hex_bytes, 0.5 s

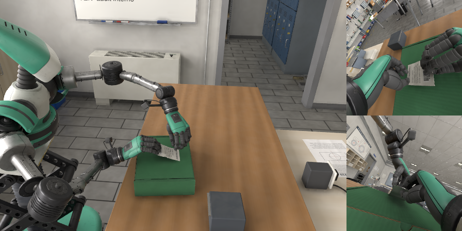R -62 679 938, 88 39 26, 42 -90 -7, 0, tips 15 43 123, 21 54 125, 4 56 125, -12 54 121, -27 53 109. L 13 681 952, 1 100 0, -50 1 86, 12, tips 15 -34 124, 21 -60 125, 4 -60 126, -12 -61 121, -28 -63 109. Base. Camera 1597, 0 49 87, 100 -1 0

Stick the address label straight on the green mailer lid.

7FD7DB7FF800800800FFF8008127F98008008007FE7F380A8008008008007F48008187EC829800800800E05800800800800800800800800800800800800800800800800800800
